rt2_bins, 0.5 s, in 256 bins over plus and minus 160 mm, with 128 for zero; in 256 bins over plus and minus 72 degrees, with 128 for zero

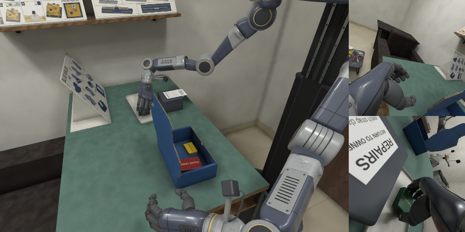R 573 -400 821, 41 -3 -91, 10 100 1, 52, tips 16 16 124, 21 82 125, 4 82 125, -13 78 122, -27 80 109. L 654 206 942, -4 -90 -43, -100 5 0, 48, tips 15 -15 124, 21 -78 126, 4 -78 125, -13 -79 121, -28 -81 109. Base. Camera 732 482 1387, -29 -77 -57, -93 37 -2

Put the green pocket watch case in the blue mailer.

0 114 157 178 128 128 129 156 125 111 136 128 138 132 128 133 130 127 129 129 128 126 128 128 128 128 128 128 128 127 128 128 128 128 128 128 128 128 128 128 128 128 128 128 128 128 128 128
